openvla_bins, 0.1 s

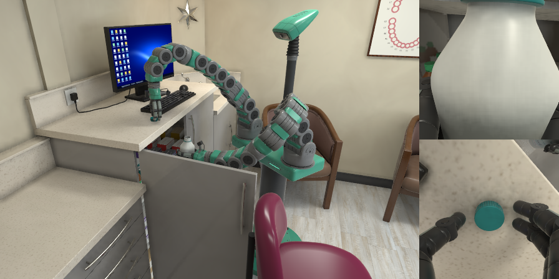R -284 -124 1492, -5 92 38, 43 36 -83, 55, tips 0 -37 145, 12 36 147, -12 36 147. L -151 62 1481, -91 -17 37, 41 -38 83, 23, tips 0 27 143, 12 -13 144, -12 -13 144. Camera 1641, 0 -91 -41

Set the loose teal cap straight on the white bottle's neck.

127 129 128 128 128 128 113 128 128 128 128 128 128 128 128 128 128 128 128 128 128 128 15 128 128 128 128 128 128 128 128 128
